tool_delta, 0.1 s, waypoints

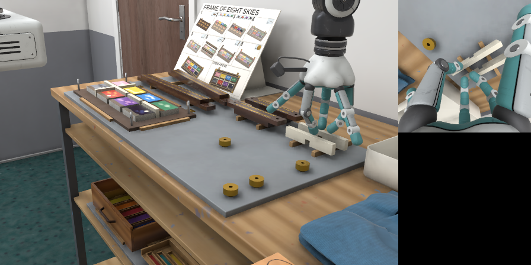R 251 294 809, -1 100 0, 83 0 55, 22, tips 0 -19 147, 113 -37 129, 11 15 147, -12 15 147, -113 -37 129. Base. Camera 369, 0 36 93, 100 0 0

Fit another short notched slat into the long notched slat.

R503501507499500501499t500500500i499500500m500500499r500500500l500500500 B500500500
